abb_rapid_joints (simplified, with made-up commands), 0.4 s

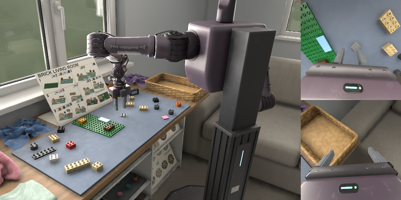R joints -22 4 10 135 -1 -72 11, 451 -315 157, 65 -18 -74, -26 -96 1, 110. L joints 92 67 -115 106 -68 -5 -42, 415 337 72, 0 0 -100, 17 -99 0, 40. Torso joints 729. Base. Camera -782 768 683, 81 -42 -41, -45 -89 3
T_ROB_R: MoveAbsJ [-21.8,4.2,9.9,135.0,-0.8,-72.3,11.2], v10, fine, tool0;
T_ROB_R: g_MoveTo 110.0;
T_ROB_L: MoveAbsJ [92.5,67.0,-115.4,106.2,-67.7,-5.5,-42.4], v10, fine, tool0;
T_ROB_L: g_MoveTo 40.2;
Set_torso [729.3];
Set_base [0.0,0.0,0.0];

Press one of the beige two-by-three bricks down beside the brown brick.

T_ROB_R: MoveAbsJ [-22.0,4.3,9.8,135.0,-0.7,-72.0,11.3], v10, fine, tool0;
T_ROB_L: MoveAbsJ [91.0,50.1,-114.2,105.8,-67.6,-5.7,-49.8], v300, fine, tool0;
T_ROB_L: g_MoveTo 64.8;
Set_torso [730.7];
